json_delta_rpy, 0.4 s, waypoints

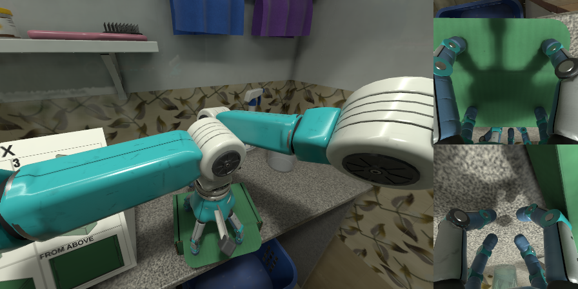R 549 -43 47, 11 23 -97, -33 93 18, 35, tips 0 -24 123, 26 0 123, 0 24 123, -24 0 124. L 388 -55 72, 14 0 -99, -73 68 -10, 114, tips 0 61 126, 65 0 124, 0 -66 123, -67 0 123. Base. Head -12 30. Camera 165 -19 402, 85 -18 -50, -21 -98 0

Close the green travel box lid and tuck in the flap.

{"right": {"position": {"x": -0.7, "y": 0.2, "z": 0.1}, "rotation": {"roll": 0.0, "pitch": -0.1, "yaw": -0.2}, "thumb": {"thumb_x": 0.0, "thumb_y": -0.1, "thumb_z": -0.2}, "index": {"index_x": 0.0, "index_y": 0.0, "index_z": 0.1}, "middle": {"middle_x": 0.0, "middle_y": 0.5, "middle_z": 0.1}, "ring": {"ring_x": 0.1, "ring_y": 0.0, "ring_z": 0.0}}, "left": {"position": {"x": -3.6, "y": -1.1, "z": 23.7}, "rotation": {"roll": -0.2, "pitch": 7.7, "yaw": 0.0}, "grip": 0.83, "thumb": {"thumb_x": 0.0, "thumb_y": -9.5, "thumb_z": 0.1}, "index": {"index_x": 2.2, "index_y": 0.0, "index_z": -0.6}, "middle": {"middle_x": 0.0, "middle_y": 0.1, "middle_z": 0.6}, "ring": {"ring_x": 1.0, "ring_y": 0.0, "ring_z": 1.0}}, "base": {"forward": -0.1, "left": 0.0, "turn_left": 0.0}}
